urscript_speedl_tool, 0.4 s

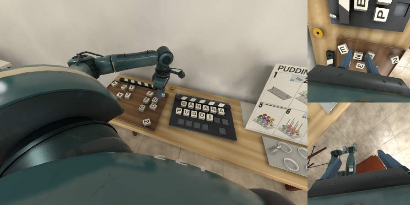R 409 262 -94, 0 100 1, 71 1 -71, 110. L 39 436 463, -2 100 0, -38 0 -92, 39. Base. Head 45 47. Camera 508, 0 74 68, 100 0 0

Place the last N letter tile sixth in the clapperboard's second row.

speedl(in_tool([0.000, 0.000, 0.000, 0.00, 0.00, 0.00]), a=5) # right
rq_move(0) # right
speedl(in_tool([-0.064, -0.006, 0.049, 0.00, -0.01, 0.02]), a=5) # left
rq_move(164) # left
set_base([0.000, 0.000, 0.000])
set_head([0.00, 0.00])
